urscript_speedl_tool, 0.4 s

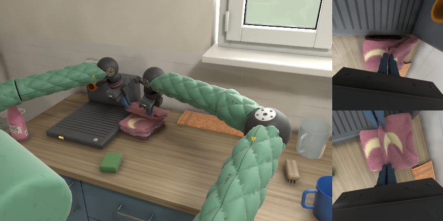R -85 620 1152, -15 90 41, 49 -29 82, 3. L -183 618 1214, 29 93 23, 48 -35 80, 5. Camera 744, -1 47 88, 100 2 0

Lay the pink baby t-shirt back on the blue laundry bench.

speedl(in_tool([0.008, 0.018, -0.027, -0.03, 0.00, -0.04]), a=5) # right
rq_move(255) # right
speedl(in_tool([-0.003, 0.015, -0.025, -0.02, 0.00, 0.00]), a=5) # left
rq_move(246) # left
